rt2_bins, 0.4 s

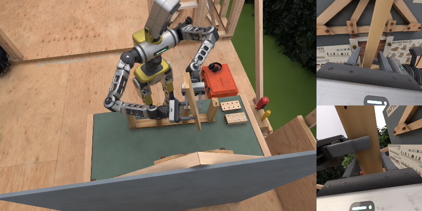R 607 -154 432, 64 75 20, 77 -61 -17, 63. L 612 -165 481, 77 -61 -17, -64 -74 -20, 50. Base. Camera 941 -560 1317, -45 27 -85, 57 82 -4

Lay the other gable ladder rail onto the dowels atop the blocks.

0 128 128 128 128 128 128 145 128 128 128 128 128 128 232 128 128 128
